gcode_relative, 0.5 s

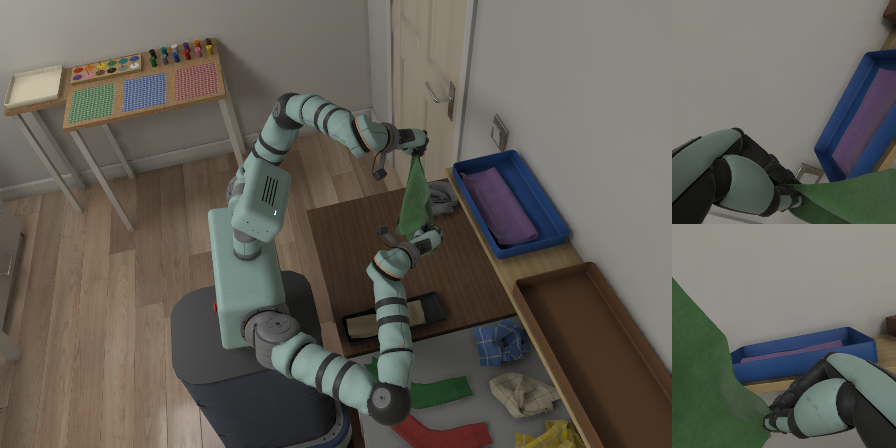R 509 -57 1184, 30 84 -46, 95 -24 19, 0, tips 13 35 105, 17 42 105, 4 40 106. L 508 29 1359, 29 35 -89, -95 1 -30, 0, tips 12 -35 105, 17 -42 106, 3 -38 105. Base. Camera 181 -884 2262, 8 64 -76, 97 -22 -9

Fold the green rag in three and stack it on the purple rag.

T1 G91 G1 X5.8 Y-29.4 Z44.0 A-16.7 B-2.6 C1.0 S0.0
T2 G91 G1 X6.6 Y10.1 Z-3.6 A-7.4 B-4.4 C-2.4 S0.0
